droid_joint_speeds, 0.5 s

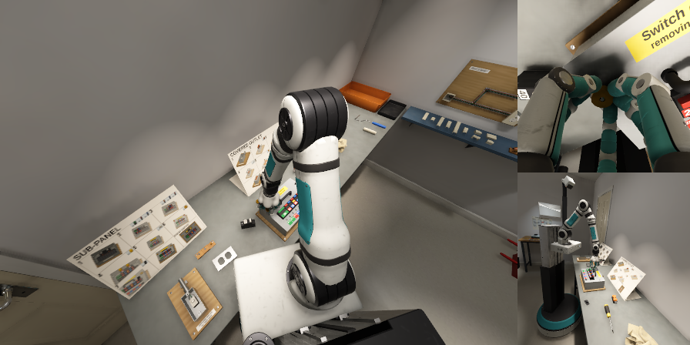R joints -3 28 134 -1 17 151, 421 20 114, 0 0 -100, -84 -55 0, 23, tips 0 -18 145, 16 0 145, 12 13 146, -6 22 147, -13 -19 144. Torso joints 830. Base. Camera 17 168 921, 62 -15 -77, -23 -97 0

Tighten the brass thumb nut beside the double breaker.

[0.00, 0.00, 0.00, 0.01, -0.01, -1.88, 0.73, 0.000, -0.016, 0.002, 0.028, -0.014, 0.007, 0.015, 0.021, 0.005, -0.017, 0.003, -0.001, -0.026, 0.016, 0.007, 0.000, 0.000, 0.000, 0.000]
